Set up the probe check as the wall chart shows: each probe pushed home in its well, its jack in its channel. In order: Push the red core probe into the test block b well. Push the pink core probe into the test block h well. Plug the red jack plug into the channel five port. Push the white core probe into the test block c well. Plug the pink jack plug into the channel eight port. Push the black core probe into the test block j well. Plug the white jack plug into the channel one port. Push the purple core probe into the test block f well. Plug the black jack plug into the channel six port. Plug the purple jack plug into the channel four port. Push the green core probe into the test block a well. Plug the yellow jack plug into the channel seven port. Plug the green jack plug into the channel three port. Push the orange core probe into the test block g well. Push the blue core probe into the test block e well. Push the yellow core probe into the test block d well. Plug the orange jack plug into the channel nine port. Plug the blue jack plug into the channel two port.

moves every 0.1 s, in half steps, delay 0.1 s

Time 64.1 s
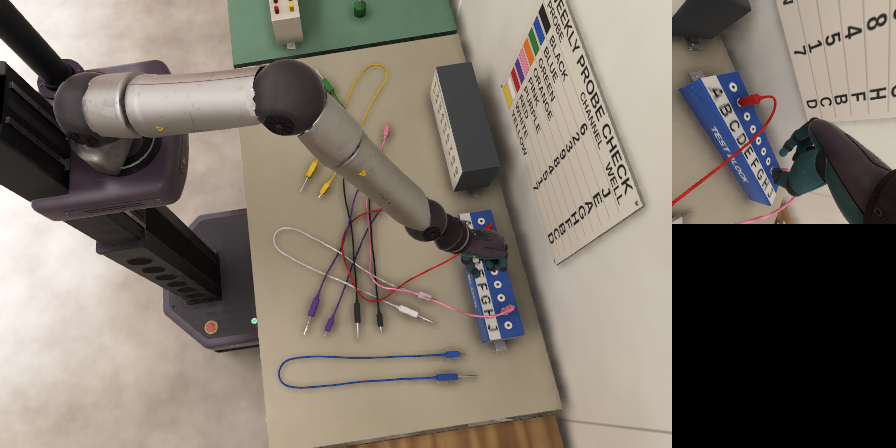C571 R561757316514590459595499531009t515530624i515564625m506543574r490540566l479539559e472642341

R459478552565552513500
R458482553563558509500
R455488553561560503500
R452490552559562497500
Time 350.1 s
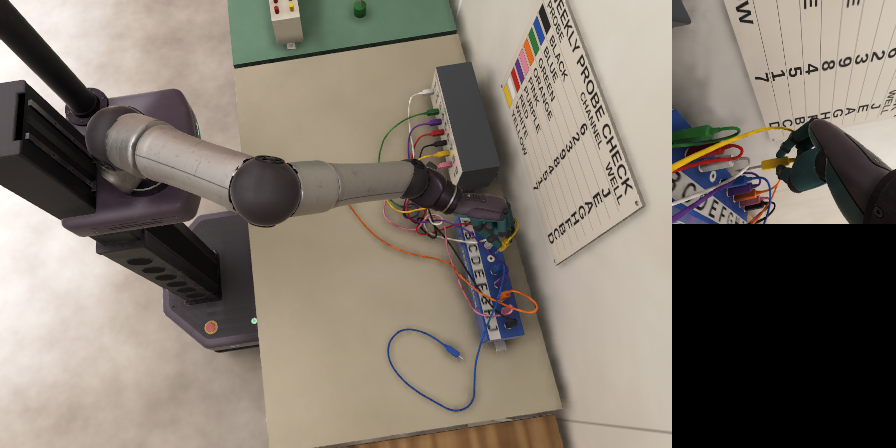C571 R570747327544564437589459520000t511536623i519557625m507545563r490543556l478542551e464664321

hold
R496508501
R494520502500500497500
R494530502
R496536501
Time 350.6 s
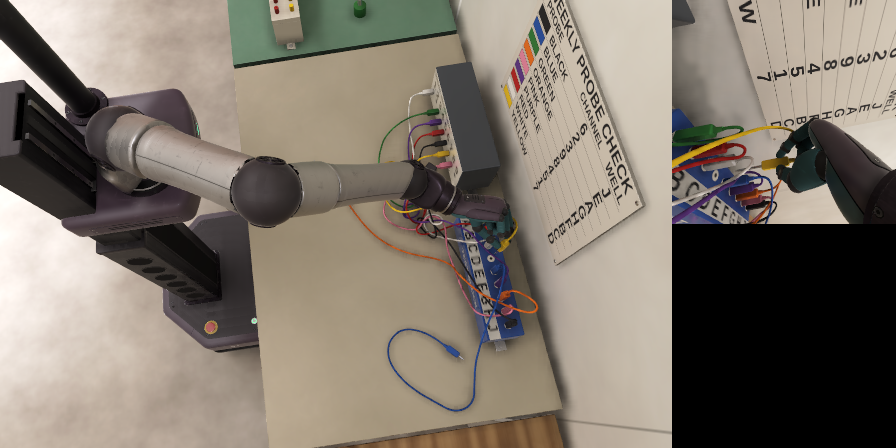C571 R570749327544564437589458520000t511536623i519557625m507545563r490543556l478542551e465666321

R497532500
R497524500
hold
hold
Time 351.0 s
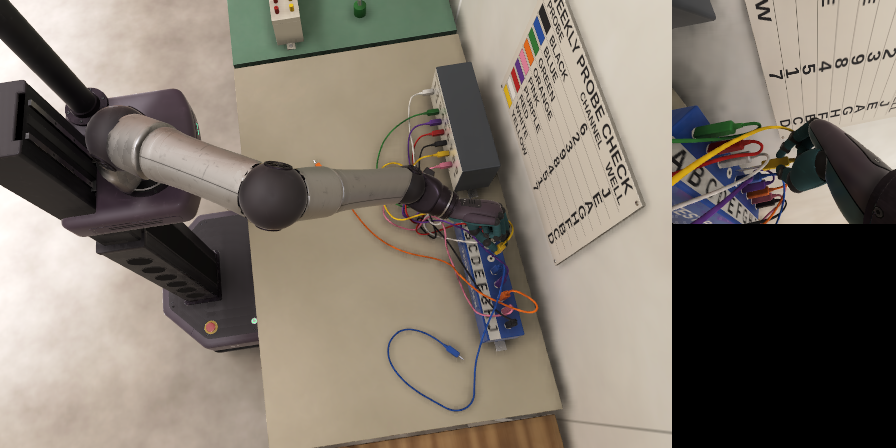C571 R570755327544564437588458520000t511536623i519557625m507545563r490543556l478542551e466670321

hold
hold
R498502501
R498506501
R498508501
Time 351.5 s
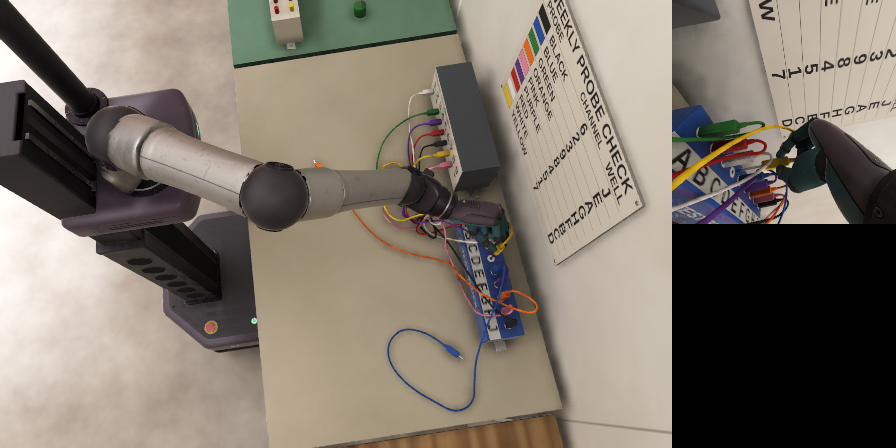C571 R570755327544564437588458520000t511536623i519557625m507545563r490543556l478542551e466670321

R499510498
R499510498
R499510498e503516498
Re502514496
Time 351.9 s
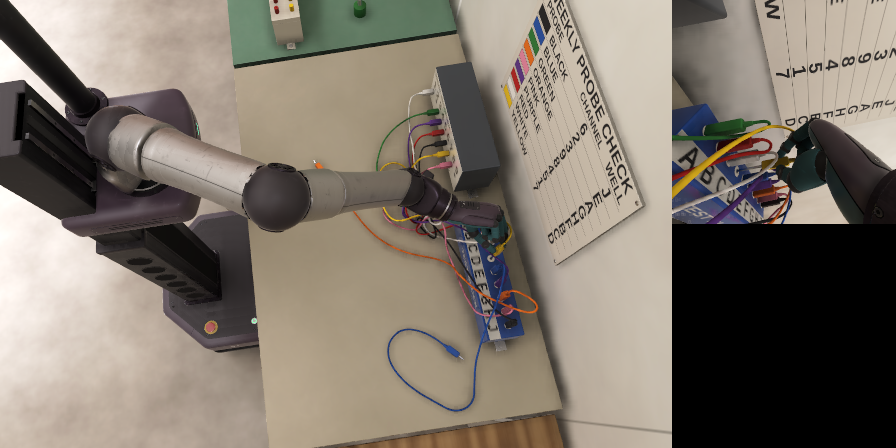C571 R570757327544564437589458520000t511536623i519557625m507545563r490543556l478542551e467671321

hold
hold
hold
R500498500499498508500
R500498500498498517500
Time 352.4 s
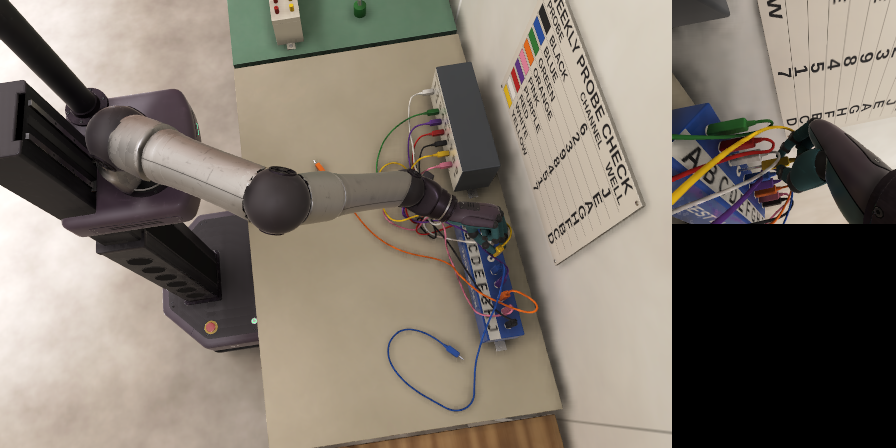C571 R570758327544563437588458520000t510536623i519557625m507545563r490543556l478542551e467673321

R500496500497498522500
R501498502497500525500
R501498502497500525500
R501498502497500525500
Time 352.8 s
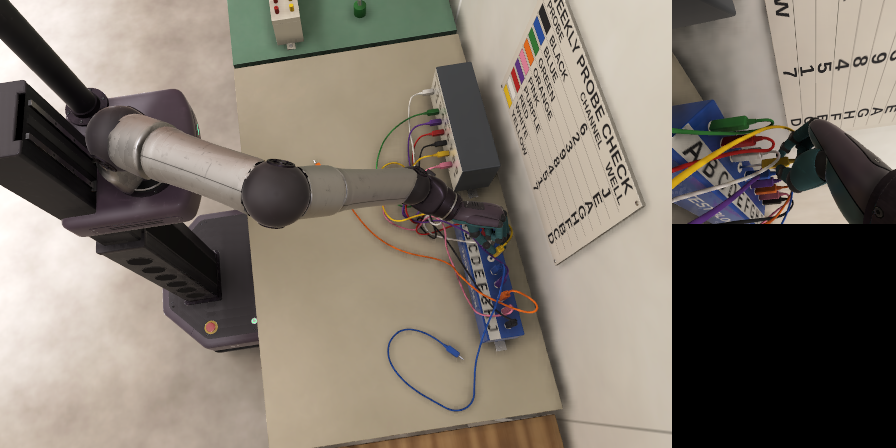C571 R570758327536568436593470521000t512536623i519557625m507545563r490543556l478542551e467668324

R498498501497500525500
R498498501494500525500
R500498503494500525500
R501500502493500523500
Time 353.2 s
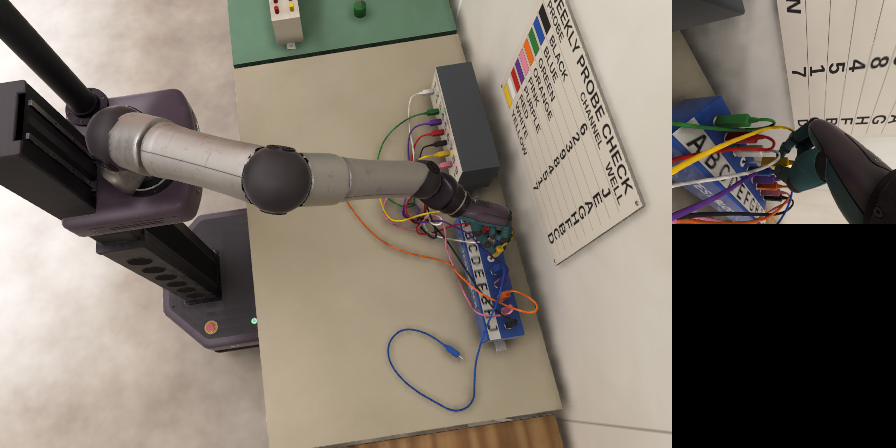C571 R571758327528570434596482521001t513536624i519558625m507545563r490543556l478542551e468666327

R501500502493500523500
R500500500492500522500
R498500501493500518500
hold
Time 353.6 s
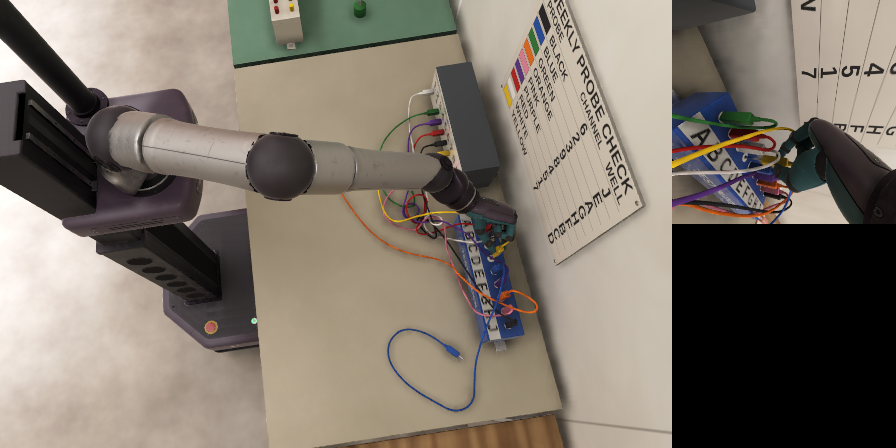C571 R571758327519570431597496522001t515535624i519558625m507545563r490543556l478542551e469665331

hold
hold
hold
hold
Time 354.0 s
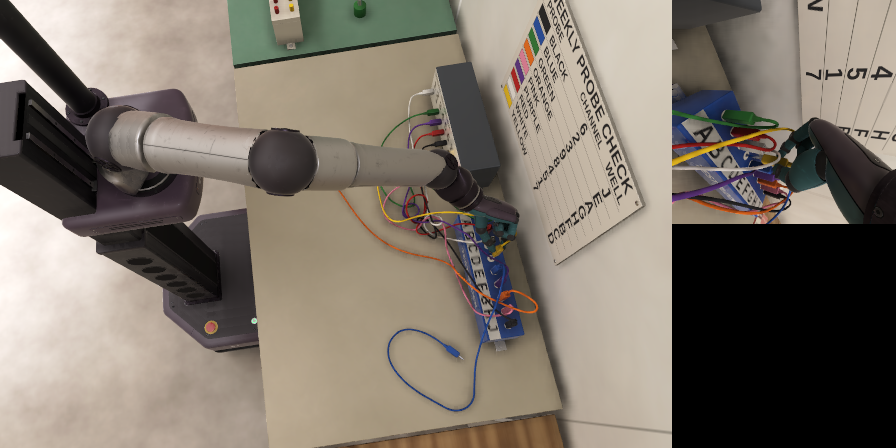C571 R571758327516570430597500522001t516535624i519558625m507545563r490543556l478542551e470665333

R495508496503500500500t503529487i502472486
R494516495504500502500t504535482i504465480e501516489
R494524495504502502500t505536481
R494526495i506464479
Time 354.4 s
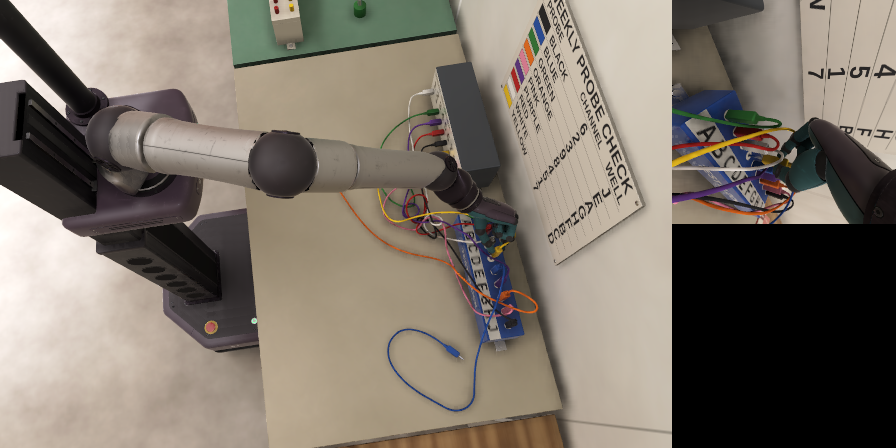C571 R571760327516571431597500522001t515535624i517558625m507545563r490543556l478542551e470666331

R493528498t505536481
R493532498
R493532498
R492536496
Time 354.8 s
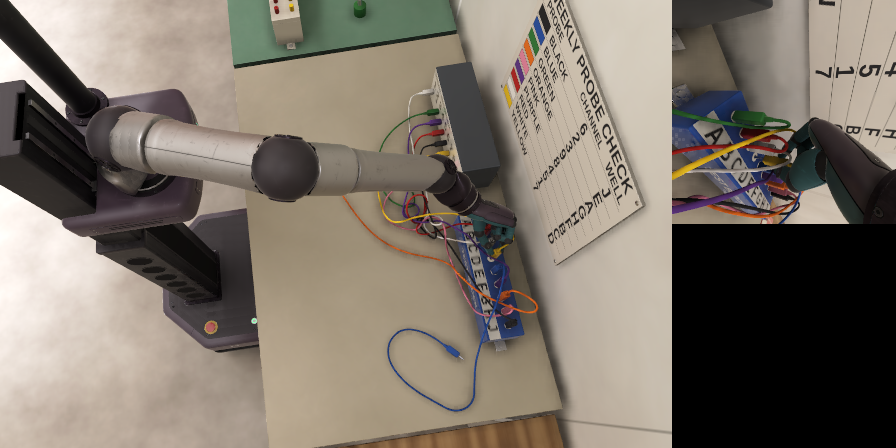C571 R571763327516571432598500522001t514536623i516558625m507545563r490543556l478542551e471669332

R492538496
R495534496501500502500
R493530498
R493528498
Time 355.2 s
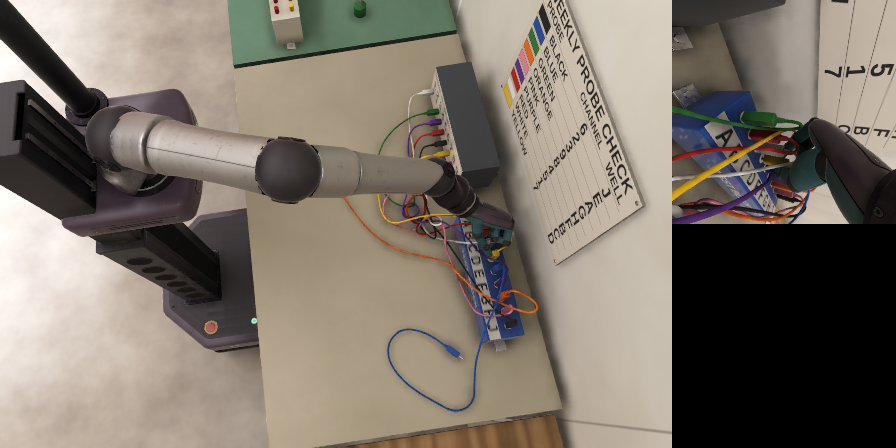C571 R571767327516571432598499522000t514536623i516558625m507545561r490543556l478542551e471671332

hold
hold
R495518496
hold
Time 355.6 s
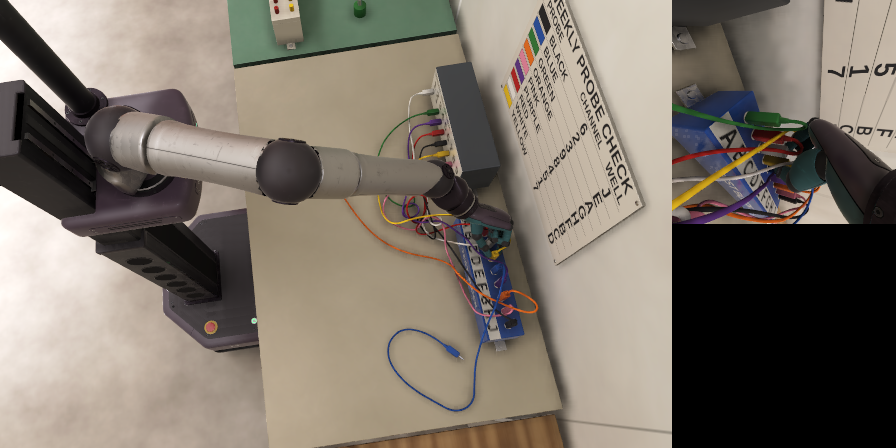C571 R571768327516572432598499522000t514536623i516558625m507545560r490543556l478542551e472672332

hold
R495514496t506535483m500500502
R496508498t504526489i505472487m500500504r500499502l500499501
R497504500t502509497i501490496m500499509r500499504l501498505
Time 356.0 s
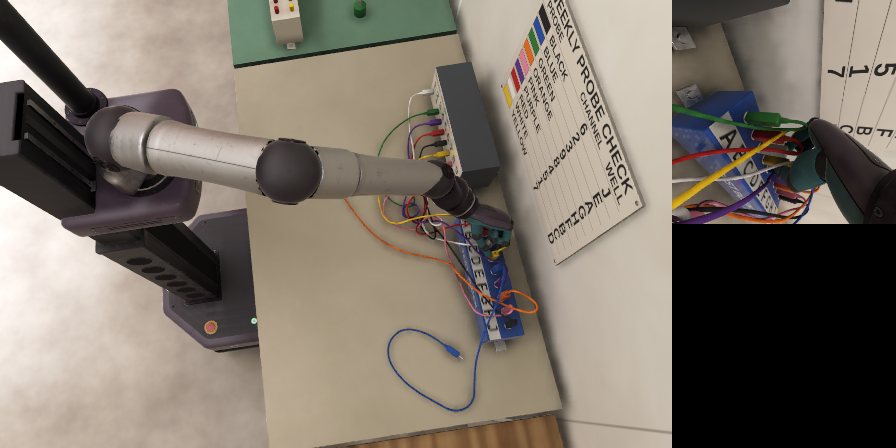C571 R571768327516572432598499522000t514536624i516558625m506545560r490543556l478542551e472672332

R497502500t501495501i499504500m500497510r501497507l501498506
R497500500t501494501i499506500m500500510r500498508
R498500501t501493501i499505500m500501509r500499507
R499498506t501494500i500504500m500502508r500500504l500500502
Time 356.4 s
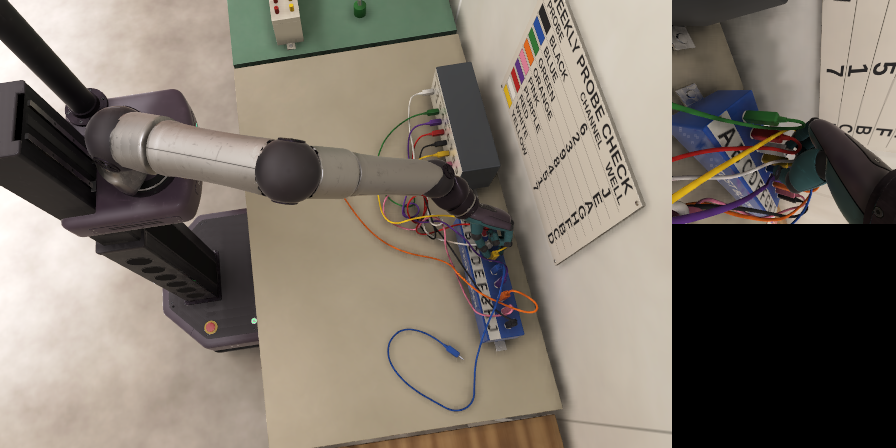C571 R570767326515572432598500522006t515532624i515564625m506541568r490540565l479540557e471671332

R498494514t501495500i500502500m500502507
R494482528t501496500m500502507l500500502
R490466543m499503507
R488446560i500499500m499504506r500500499e495464516
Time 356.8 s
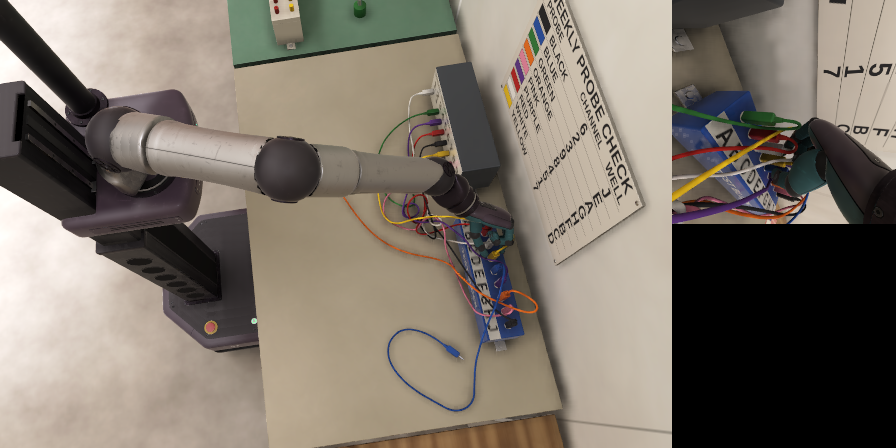C571 R570765327515572432598500521011t516528624i515566625m507541574r490540567l478540559e471670332

R487432571t500499501i500498500m499505506l501499501
R484420568t500502500m500501501
R482418562t499503500m500500499
R485432549t499503500m500499497
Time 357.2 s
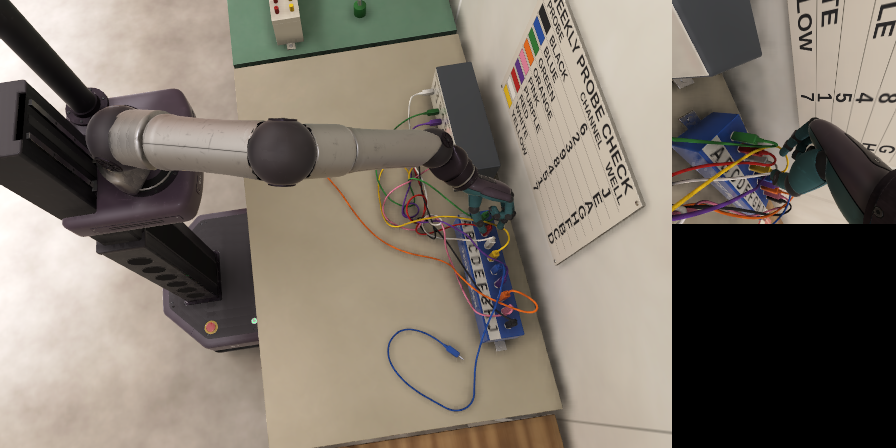C571 R568754339515572432598500522012t516527625i515564625m506545579r490540566l479539560e470662335

R490452536
R493474521t500501500m500499498
R496486508m500499498
hold
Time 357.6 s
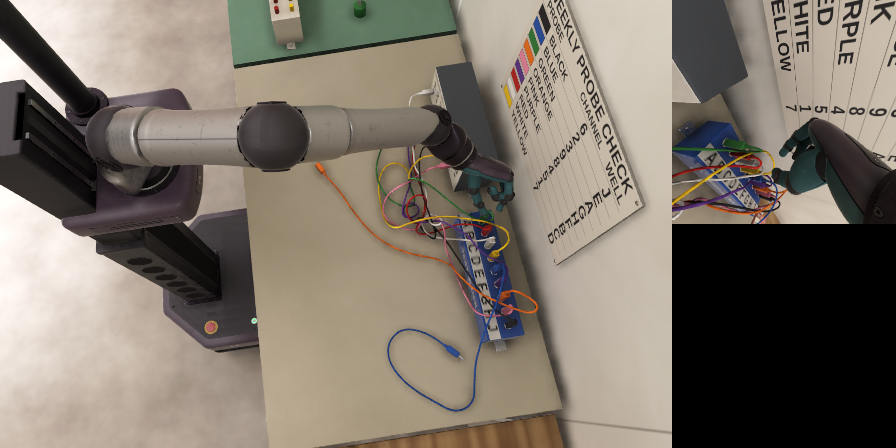C571 R567747345515572432598500522009t515530625i515564625m506545577r490540566l479539560e468656338

Rm500499498
hold
hold
R485500504507496499500t500496500i500504500
R467500510516490498500
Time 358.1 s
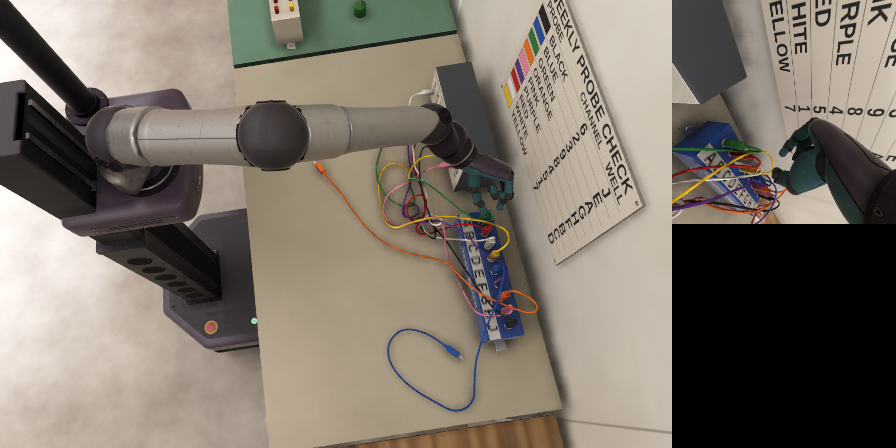C571 R567746345515572432598500522009t515530625i515564625m506544575r490540566l479539560e468656338

R436498519529482495500t500497500e456458443
R407498527544474494500e435450416
R381498536556470494500e416454388
R363498543566468497500e401474366
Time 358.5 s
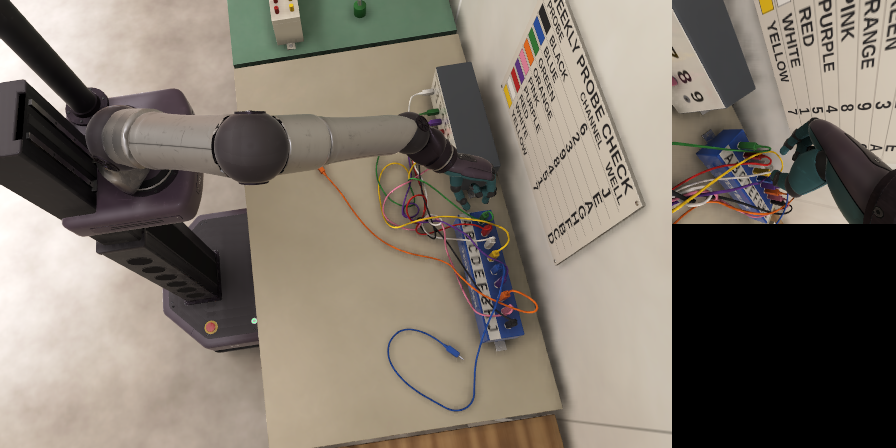C571 R557747349524582448595493532014t515526625i516567625m506544574r490540566l479539560e462650331

R356494549571470503500e394496360
R354494550570472509500e390516362
R355494552569476517500e398522384
R358500552566478523500
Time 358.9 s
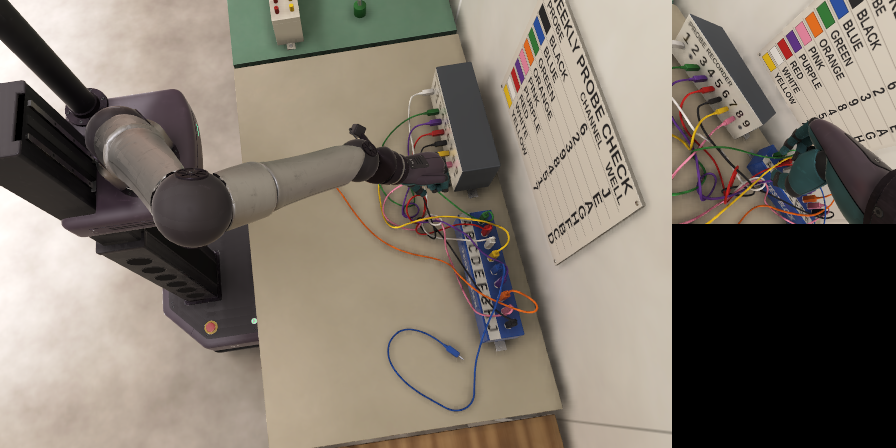C571 R533747358528595487589480542014t515526625i516567625m506544574r490540566l479539560e445647308

R361510552562478531500
R364522553557478537500
R371540552552478544500
R377558550546478546500
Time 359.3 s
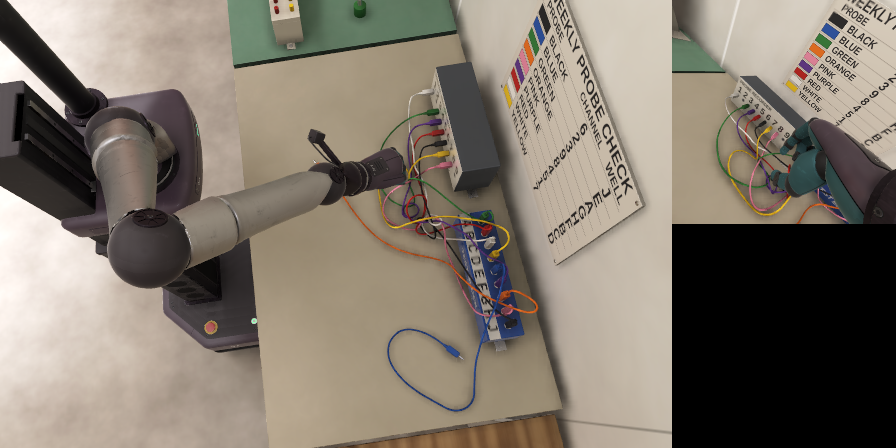C571 R507750369507596526587481546014t515526625i516567625m506544574r490540566l479539560e431649296

R387580547540476548500
R395596544535474549500
R408602538529474544500
R422602533522476538500e577566521
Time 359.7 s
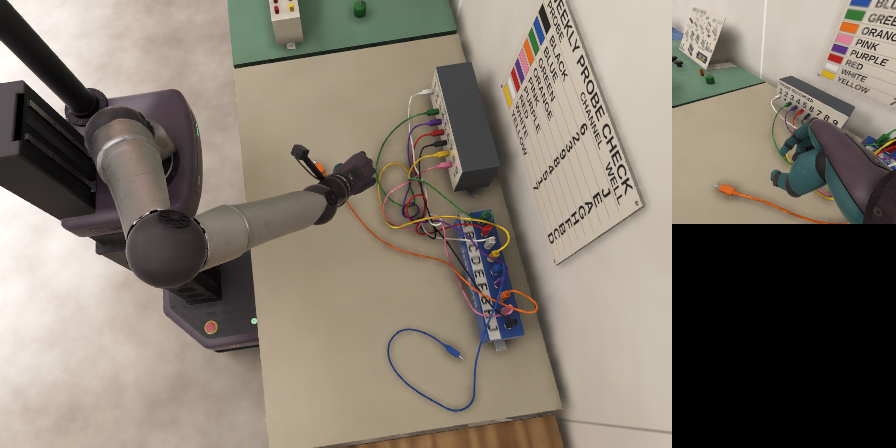C571 R490762377481588543584492554014t515526625i516567625m506544574r490540566l479539560e436653297

R440590524515482529500e565568515
R459576516509488518500e549562510
R479554509
R490536503
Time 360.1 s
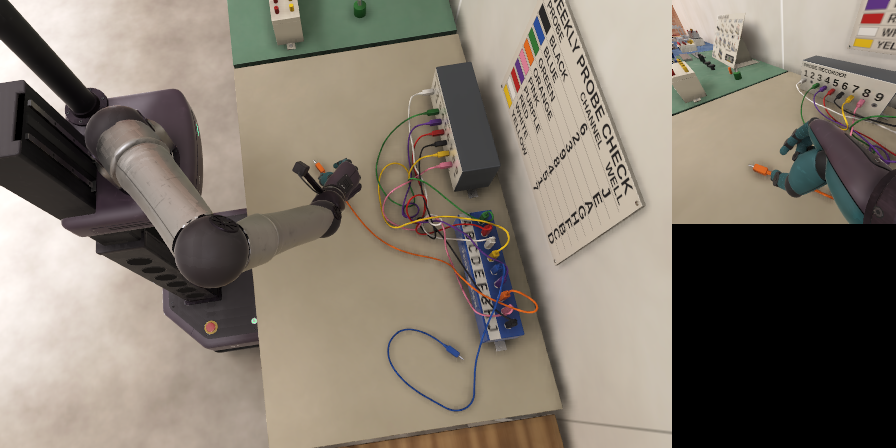C571 R480777381463579548579499562014t515526625i516567625m506544574r490540566l479539560e447664299

R496520501
hold
hold
hold
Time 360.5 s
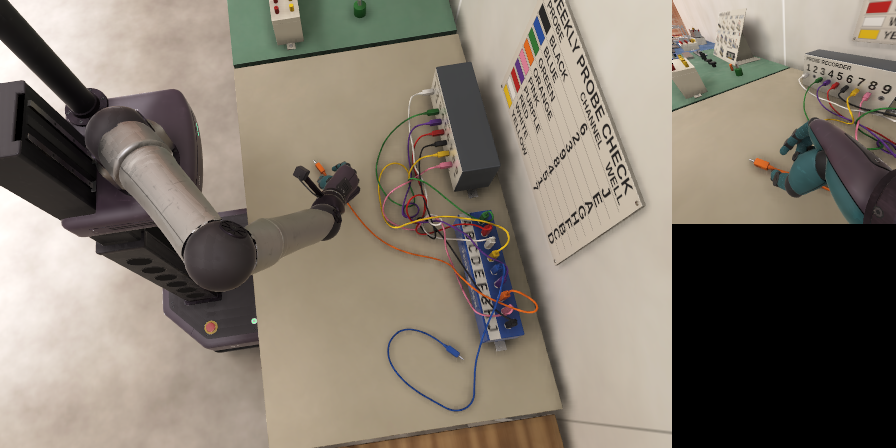C571 R480780381462579548578500562014t515526625i516567625m506544574r490540566l479539560e449669298

R498498501
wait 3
R498498501
hold
hold
R493504511500502500500t500501500i499499500
R485508519500504500500
R476518531501508502500
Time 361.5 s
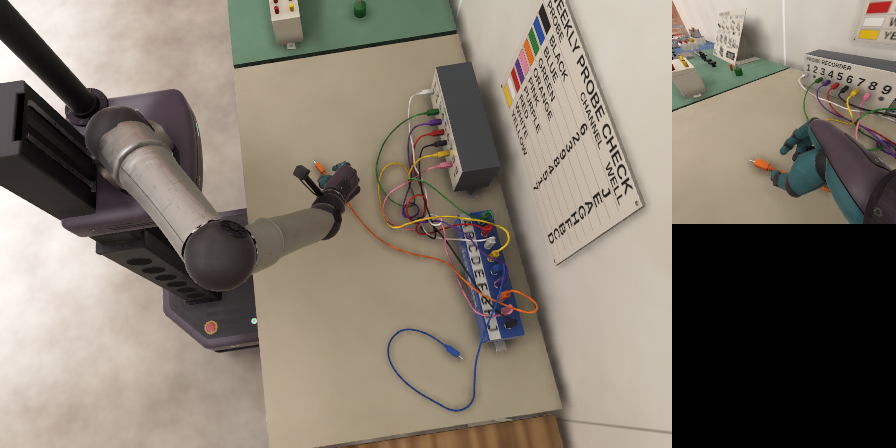C571 R480780381462579548578500562014t515526625i515567625m506544574r490540566l479539560e449669298

R471524538501508502500
R474530535500508500500
R481534525
R488530514
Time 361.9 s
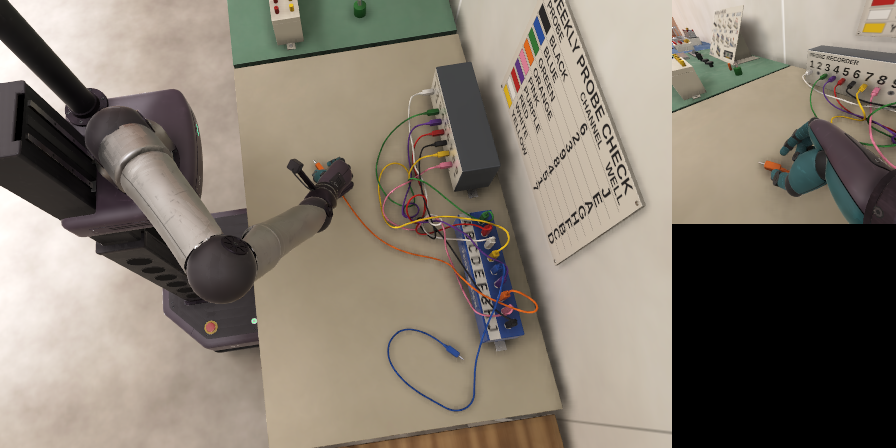C571 R476784387464579550581500559013t515527625i515567625m506543574r490540566l479539560e447677295

R493522508
R497512502500500500500
R497506500
hold
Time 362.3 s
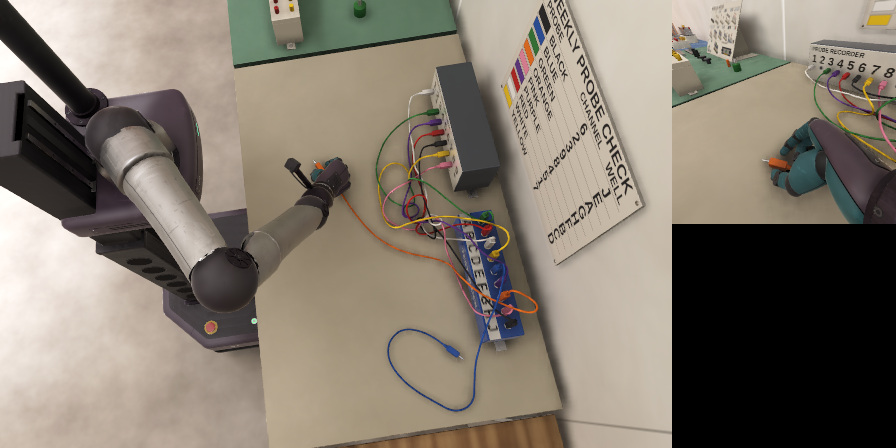C571 R475789389464579550582500558013t515527625i515567625m506543574r490540566l479539560e447683293

hold
hold
R498498501t500505500i501495500
hold
Rt500505500i501495500
